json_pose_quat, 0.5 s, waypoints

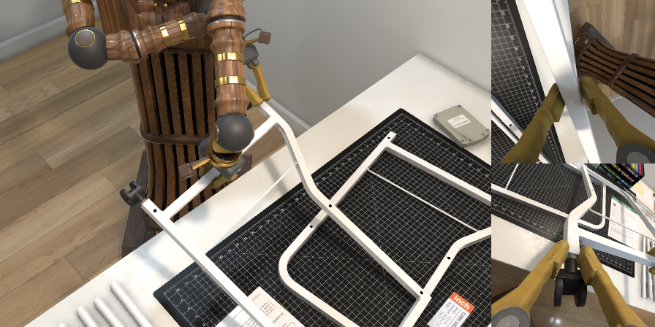R 347 252 998, 60 50 -62, 76 -61 25, 13. L 557 155 962, -26 -25 -93, -56 -75 35, 18. Camera 1299 251 1878, -65 -2 -76, -5 100 1
{"right": {"position": [0.347, 0.252, 0.998], "rotation": [0.079, -0.788, -0.437, -0.428], "gripper": 0.013}, "left": {"position": [0.557, 0.155, 0.962], "rotation": [0.161, 0.931, -0.316, -0.083], "gripper": 0.018}}

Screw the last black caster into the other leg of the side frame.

{"right": {"position": [0.347, 0.251, 0.998], "rotation": [0.078, -0.789, -0.433, -0.428], "gripper": 0.028}, "left": {"position": [0.557, 0.156, 0.963], "rotation": [0.162, 0.931, -0.316, -0.085], "gripper": 0.000}}
